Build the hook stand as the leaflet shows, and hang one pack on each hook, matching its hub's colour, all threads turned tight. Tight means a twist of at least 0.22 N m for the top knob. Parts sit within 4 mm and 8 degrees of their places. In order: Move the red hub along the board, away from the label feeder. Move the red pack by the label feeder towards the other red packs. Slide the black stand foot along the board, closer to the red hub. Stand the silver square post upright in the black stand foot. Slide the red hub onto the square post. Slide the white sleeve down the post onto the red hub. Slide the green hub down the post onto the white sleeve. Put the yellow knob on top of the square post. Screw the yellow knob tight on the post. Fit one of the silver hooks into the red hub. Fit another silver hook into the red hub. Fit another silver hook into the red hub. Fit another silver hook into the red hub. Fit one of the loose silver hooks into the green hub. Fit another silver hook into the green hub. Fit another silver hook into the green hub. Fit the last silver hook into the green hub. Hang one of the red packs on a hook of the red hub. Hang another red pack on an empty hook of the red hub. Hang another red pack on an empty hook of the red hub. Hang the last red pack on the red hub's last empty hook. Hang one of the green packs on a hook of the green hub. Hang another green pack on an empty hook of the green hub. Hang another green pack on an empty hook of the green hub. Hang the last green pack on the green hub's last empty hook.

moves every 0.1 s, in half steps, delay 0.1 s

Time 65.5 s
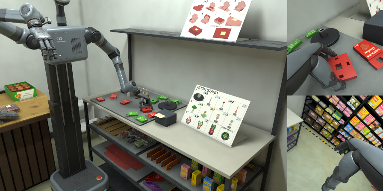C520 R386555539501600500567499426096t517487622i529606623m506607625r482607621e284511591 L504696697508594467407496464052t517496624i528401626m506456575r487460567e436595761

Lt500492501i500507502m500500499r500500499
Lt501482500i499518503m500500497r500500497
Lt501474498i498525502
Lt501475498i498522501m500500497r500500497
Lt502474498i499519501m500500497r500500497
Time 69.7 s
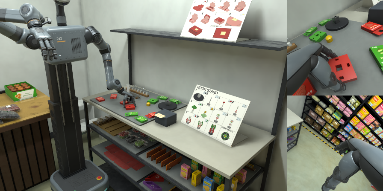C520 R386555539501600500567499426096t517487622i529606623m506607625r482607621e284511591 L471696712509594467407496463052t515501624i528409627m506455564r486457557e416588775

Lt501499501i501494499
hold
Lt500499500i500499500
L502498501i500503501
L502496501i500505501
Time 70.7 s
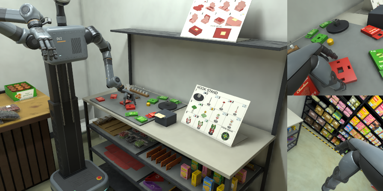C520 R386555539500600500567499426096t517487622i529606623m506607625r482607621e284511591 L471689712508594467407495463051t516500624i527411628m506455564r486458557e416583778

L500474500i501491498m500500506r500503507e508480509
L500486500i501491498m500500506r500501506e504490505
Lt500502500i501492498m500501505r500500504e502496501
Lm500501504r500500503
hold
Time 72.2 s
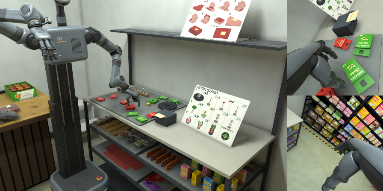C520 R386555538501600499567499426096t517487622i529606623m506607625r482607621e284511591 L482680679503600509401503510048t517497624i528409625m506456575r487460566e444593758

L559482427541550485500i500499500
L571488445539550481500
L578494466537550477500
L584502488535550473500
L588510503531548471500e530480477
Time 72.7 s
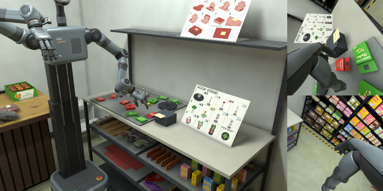C520 R386555538500600500567499426096t517487622i529606623m506607625r482607621e284511591 L503677667532587537417507555051t517500623i528408625m506456575r487460567e456594743

L580524517525546469500e521484486
L568532523521540471500
L542534521516530479500
L518528513508518486500
L502518507502510494500
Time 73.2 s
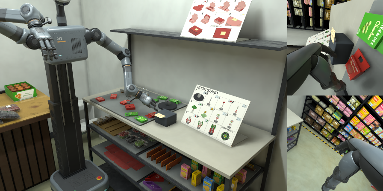C520 R386555539500600500567499426096t517487622i529606623m506607625r482607621e284511591 L519684671562570537441510580051t517500623i528408625m506456575r487460567e458594739

L499506502
hold
hold
L500516500501500498500t500496500i500502500
L500532500t500494500i500505500
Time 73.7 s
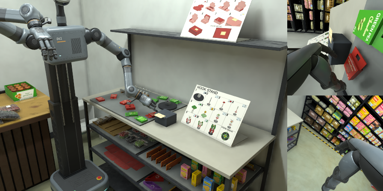C520 R386555539501600500567499426096t517487622i529606623m506607625r482607621e284511591 L519686672563569536442511581050t517499623i528409625m506456575r487460567e458595739

L498538499t500494500
L500536500t500494500i500505500
L500532500t500495500i500505500
L500526500t500495500i500505500
L498514499t500496500i500505500
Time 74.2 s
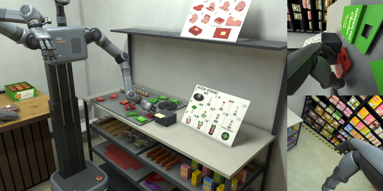C520 R386555538500600500567499426096t517487622i529606623m506607625r482607621e284511591 L519695672563569536442511581038t517491623i527417625m506456575r487460567e455600734

Lt500497500i500505500
L500502500500500500500t501497500i500505500
Li500505500
Lt501499500i500502500r500500499
Lt501495500i500506499m500500498r500500498
L500498500t501491500i499510499m500500497r500500497
L499484502t501490500r500500497
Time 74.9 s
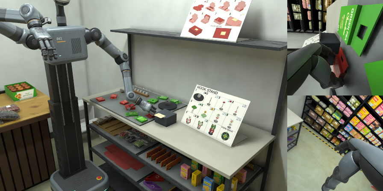C520 R386555538501600500567499426096t517487622i529606623m506607625r482607621e284511591 L519695671563568536442511581034t516489623i526421625m506456574r487460566e455601733

L502468501t501488499i499511499m500500497r500500497
L502458501m500500497r500500497
L498454503501500498500m500500497r500500497e514472521
L477454518504498498500m500500497r500500497
L457458535508498496500
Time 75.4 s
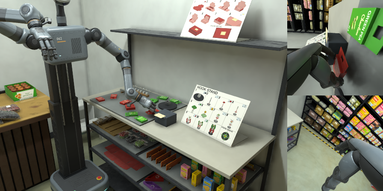C520 R386555539500600500567499426096t517487622i529606623m506607625r482607621e284511591 L518686672564568536442511581032t516488623i526421625m506456569r487460561e458594740

L436470552510498497500m500500497r500499497
L421484563507498498500
L414492568505500496500m500500497e484478548
L414498568504500498500m500500497r500499499e483478542
L415502567504500498500e480482540
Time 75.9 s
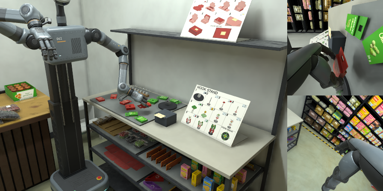C520 R385555539500600500567499426096t517487622i529606623m506607625r482607621e284511591 L499680687565564541442507581033t516488623i526421625m506456565r487459558e454587753

L414502566e475486537
L412502564503500500500m500499499r500499499e475488534
L412502564e475490531
L412502564e475490531
L411502563e473494527
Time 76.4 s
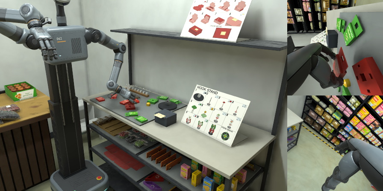C520 R386555539500600500567499426096t517487622i529606623m506607625r482607621e284511591 L475680705565563542442506582033t516488623i526421625m506455563r486457557e447584763

L412502562500500500500
L410502560499502502500
L410502560497502500500
L410504560497500500500
L410506560496498502500e467504518
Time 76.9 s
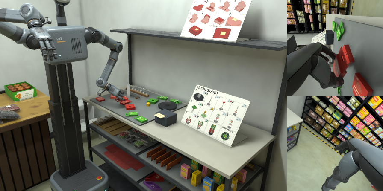C520 R386555538500600500567499426096t517487622i529606623m506607625r482607621e284511591 L451681721566564540443507582033t516488623i526421625m506455563r486457557e438583770

L411506559495500504500e466506515
L412514554495500504500e463512513
L420522550495498504500
L445528534493498502500
L471528519495498504500
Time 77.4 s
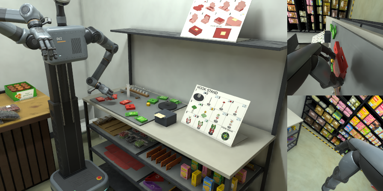C520 R386555539500600500567499426096t517487622i529606623m506607625r482607621e284511591 L428685736563568537443510581033t516488623i526421625m506455563r486457556e429586772

L490518507
hold
hold
L500500500
L500504500
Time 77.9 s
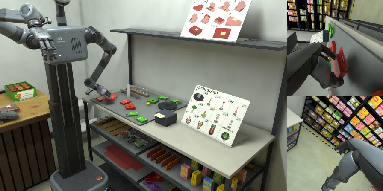C520 R386555538500600500567499426096t517487622i529606623m506607625r482607621e284511591 L426688737562570536442510581033t516488623i526421625m506455563r486457556e427587772

L500520500
L500536500
L500536500
L501526498
L501514498
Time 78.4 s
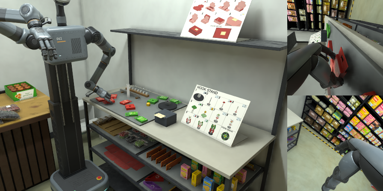C520 R386555539500600500567499426096t517487622i529606623m506607625r482607621e284511591 L426694737562569536442510581033t516488623i526421625m506455563r486457556e425592770

hold
L499502502t503489499
hold
Lt502492500i499509499
Lt500497500i500503500
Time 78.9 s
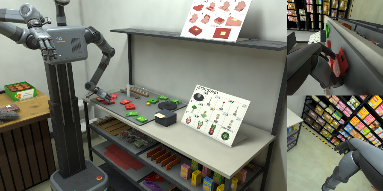C520 R386555538500600500567499426096t517487622i529606623m506607625r482607621e284511591 L426695737563569536442511581033t516488623i526422625m506455563r486457556e424592770

Lt499501500i500499500
hold
Lt500501500i500498500
Lt500502500i500497500
Lt501505500i501492500m500500502r500501502
Lt501510500i501487500m500501506r500501505
Lt501507500i501485500m500500506r500501505
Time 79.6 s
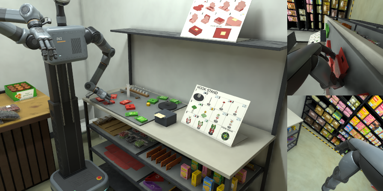C520 R386555539501600500567499426096t517487622i529606623m506607625r482607621e284511591 L425695737562569536442511581039t516493623i527419625m506455564r487458557e424592770

Lt501506500i501488499m500500506r500501505
Lt502504500i500498500m500500506r500501505
Lt503504500i500503500r500501505
L500496503t503504500m500501504
L500486503i500503500
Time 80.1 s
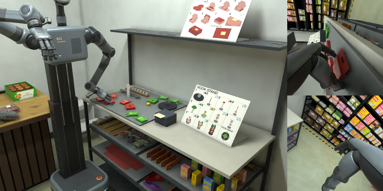C520 R386555538500600500567499426096t517487622i529606623m506607625r482607621e284511591 L426695737562569536442510581049t515497624i528408625m506456573r487460566e425592770

L499474502t503503500
L500468500498500499500t500498500
L500466500t499497500
L500468500
L500474500
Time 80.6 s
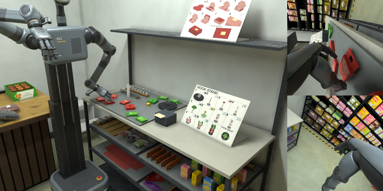C520 R386555539500600500567499426096t517487622i529606623m506607625r482607621e284511591 L426688737562570536442511581049t518498624i528410625m506457575r487460567e427587772

L500484500
hold
hold
hold
Lm500500501
Lt500503500i500496500m500499511
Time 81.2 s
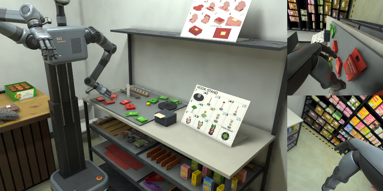C520 R386555539500600500567499426096t517487622i529606623m506607625r482607621e284511591 L426685737562570535442511581048t517498624i528410625m506457575r487460567e428586773

Lt500509500i501493501m500490532
Lt500513499i501487499m500461546
Lt500512498i501491499m500440537
Li501492498m500446518
Lm500472502
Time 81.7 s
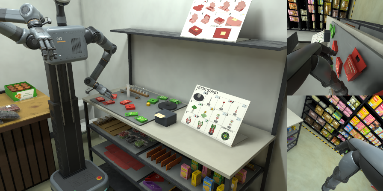C520 R386555539500600500567499426096t517487622i529606623m506607625r482607621e284511591 L426685737562570535442511581095t517512622i529396624m506404625r487460567e428586773

Lm500489499
hold
L514498498498494503500t500495501i499505501m500506500
L538496493497484508500t500490502i499511502m500512500
L568492486493474510500t500487501i499512501m500512500e537476497
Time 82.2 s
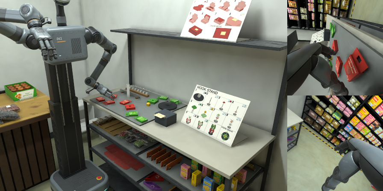C520 R385555539501600500567499426096t517487622i529606623m506607625r482607621e284511591 L429685737559572538437510577092t517508623i529399625m506400624r487460567e429584773

L592488481490466513500t500486501i499512500m500512500e549466494
L607484477488462513500t500488500i499510500m500512500
L611482478488462513500t500493500i500505500m500506500
L610480480486464512500t500491500i500504500m500504500r500500499
L608480478486464509500t500499500i500501500m500502500r500500501
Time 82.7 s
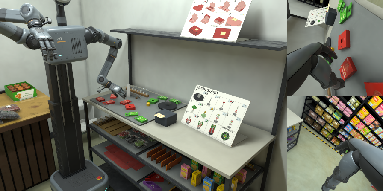C520 R386555538500600500567499426096t517487622i529606623m506607625r482607621e284511591 L456681732535582545414509551062t517492624i527413625m506414624r487460567e442573772

L608482478486466509500t500497500i500504500m500503500r500500501
L609482481486466509500t500493500m500504500r500500499e538464483
L610482482485466506500t501482498i499509500m500508499r500500497e536472479
L612484481486464505500t500501500i500499500m500501500r500500499e530482480
L609484481485464504500t500506500i500500499m500498500r500500501e528486479
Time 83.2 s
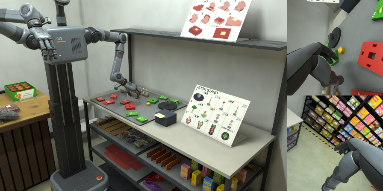C520 R386555539500600500567499426096t517487622i529606623m506607625r482607621e284511591 L485677726514590541402507519043t518480623i527420625m506421624r487460565e452565767

L609484481482464504500i500498500e523496480
L610486482483464502500e519504482
L608488483483464502500
L608490483483464500500
L609492481483462500500
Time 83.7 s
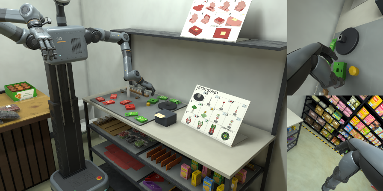C520 R386555539501600500567499426096t517487622i529606623m506607625r482607621e284511591 L514674721500596528401504484056t517490624i527417625m506417624r487460567e457567761

L609496481481460498500
L608498483481458496500
L604506485480456493500
L601516485480452490500
L577526487483456490500
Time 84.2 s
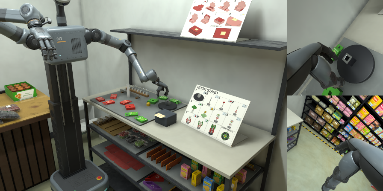C520 R386555539501600499567499426096t517487622i529606623m506607625r482607621e284511591 L543675716496600508417501445056t517490624i527417625m506417624r487460567e462582747

L546530492486464489500
L521526498492478491500
L504512501498490496500
L499502502
Le502494501
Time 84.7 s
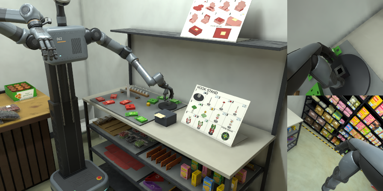C520 R386555538501600500567499426096t517487622i529606623m506607625r482607621e284511591 L550680714500600500428500430056t517490624i527417625m506417624r487460567e462589738

hold
hold
hold
L500516500t500494500i500504500m500505500
L500530500500502500500
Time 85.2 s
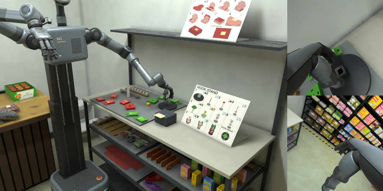C520 R386555538500600500567499426096t517487622i529606623m506607625r482607621e284511591 L550681715500600500428500430055t517489624i527418625m506418624r487460567e463589737

L498538499t500494500i500505500m500505500
L500536500t500496500i500505500m500505500
L498534499t500496500i499506500m500505500
L500526497i499506500m500505500
L500514500t500496500i499506500m500505500
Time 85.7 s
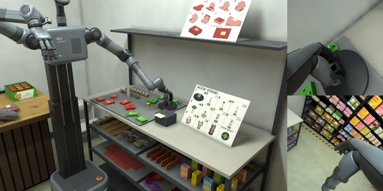C520 R386555538500600500567499426096t517487622i529606623m506607625r482607621e284511591 L550690714500600500428500431039t517481624i526427625m506426624r487460567e462595731

Lt500496500i499506500m500505500
Lt500496500i499506500m500505500
Lt500496500i499507500m500505500
Lt500496500i500501499m500505500
Lt500493498i500505498m500502499
Lt501481495i499511497m500507497r500500497
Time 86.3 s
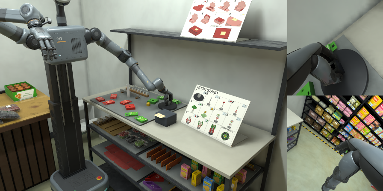C520 R386555539500600500567499426096t517487622i529606623m506607625r482607621e284511591 L550691714500600500428500431029t517478624i525432625m506432625r487460567e462595730

Lt503470490i499517495m500513494
Lt503469489i499518494m500514494r500500497
Lt503469489i498519494m500515494r500500497
Lr500500497
Lr500500497
Lt504469489r500500497
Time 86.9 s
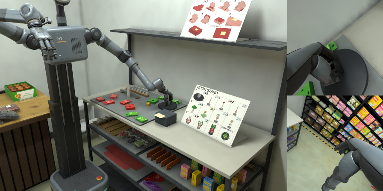C520 R386555539500600500567499426096t517487622i529606623m506607625r482607621e284511591 L550691714500600500428500431026t517476623i525433625m506433624r487460561e461595730

L500494500
L498490499r500499497
L495488496
L490484493
L484484488r500499499
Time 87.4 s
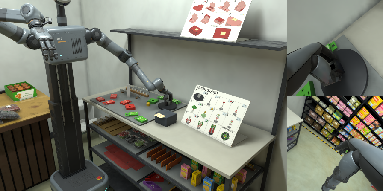C520 R386555539500600500567499426096t517487622i529606623m506607625r482607621e284511591 L550691714500600500428500431026t517475623i525433625m506433624r487459558e461595731

L479486484
L474486481498500499500
L471486476
L469486475
L469488472
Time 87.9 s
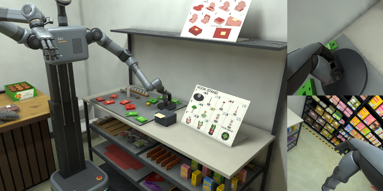C520 R387555539500600499567500426096t517487622i529606623m506607625r482607621e284511591 L546690712501600501428501431026t517472623i526429626m506429625r487458557e460594735

R486502495 L470488470
L470488470e501492508
L468488469
L470488470
L470488470
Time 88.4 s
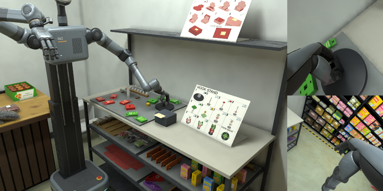C520 R387555539500600499567499426096t517487622i529606623m506607625r482607621e284511591 L541690709501600501428501431026t517471623i526429626m506429626r487458557e460594736

L468488469
L467488468
L468488469
R489500494 L470488470
L470488470
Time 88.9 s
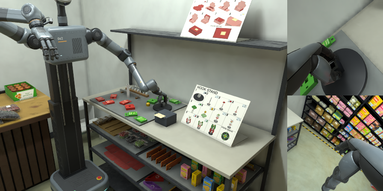C520 R387555539500600499567500426096t517487622i529606623m506607625r482607621e284511591 L537690705501600501428501431026t517471623i526428626m506428626r487458557e459594738

L468488469
L468488469
L468488469
L468488469
L468488469
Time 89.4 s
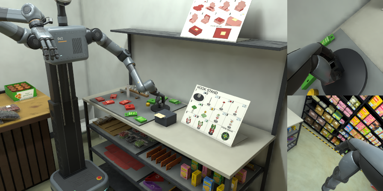C520 R387555539500600499567499426096t517487622i529606623m506607625r482607621e284511591 L532690701501600501428501431026t517471623i526428626m506428626r487458557e458595738

L470488470
L468488469
L468488469
L468488469
L467488471e503496502
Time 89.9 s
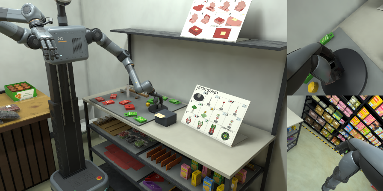C520 R387555539500600499567499426096t517487622i529606623m506607625r482607621e284511591 L527690698501600501428501431026t517471623i526428626m506428626r487458557e457596739

L468488469
L468488469
L468488469
L467488471
L467488471
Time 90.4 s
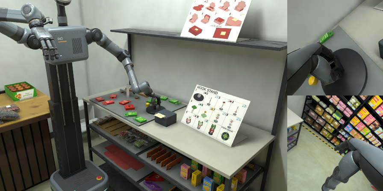C520 R387555539500600499567499426096t517487622i529606623m506607625r482607621e284511591 L523690694501600501428501431026t517471623i526428626m506428626r487458557e457596739

L467488471
L468488469
L467488468
L467488468
L468488469
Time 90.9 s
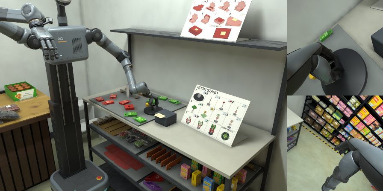C520 R387555539500600499567499426096t517487622i529606623m506607625r482607621e284511591 L518690690501600501428501431026t517471623i526428626m506428626r487458557e456598738

L468488469
L465486469
L465488469
L469488472
L477488478
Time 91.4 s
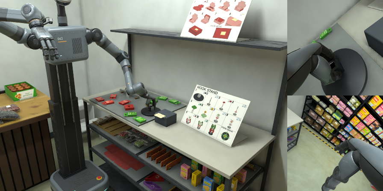C520 R387555539500600499567499426096t517487622i529606623m506607625r482607621e284511591 L513690686501600501428501431026t517471623i526428626m506428626r487458557e455599737

hold
L486490485
L490492487
L493494490
L494496491
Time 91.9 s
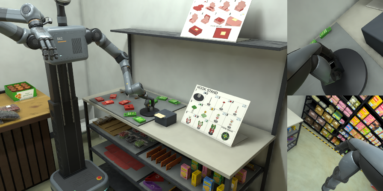C520 R386555539500600499567499426096t517487622i529606623m506607625r482607621e284511591 L511690685501600501428501431026t517471623i526429626m506429626r487458557e454600737

hold
L498496493
hold
hold
L498496496t502478493i499516496m500513496r500499500
L500498497t501492498i500505499m500504499r500499500
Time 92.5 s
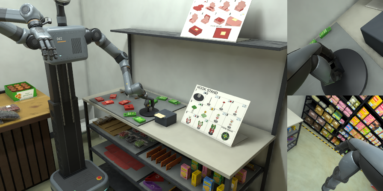C520 R386555539500600500567499426096t517487622i529606623m506607625r482607621e284511591 L511691684501600500428501431026t517472623i526430626m506430625r487458557e454600737

Lt500501500i500499500m500499500r500501500
L500500500t500501500i500499500m500499500r500501500
Lt500501500i500498500m500498500
Lt500502500i500498500m500498500
Lt500505500i501494499m500495499r500500502
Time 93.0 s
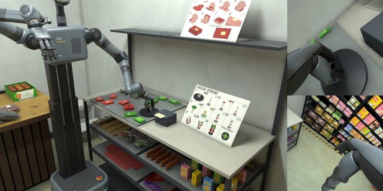C520 R385555538500600500567499426096t517487622i529606623m506607625r482607621e284511591 L511691684501600500427500431032t517475623i526427626m506427626r487458557e454600737

L499498502t500512500i501491499m500491499r500501505
L499488502t500512500i501491499m500490499r500501505
L500474500m500494500r500501506e510486510
L502466501i500498500m500498500r500501505
L500466500
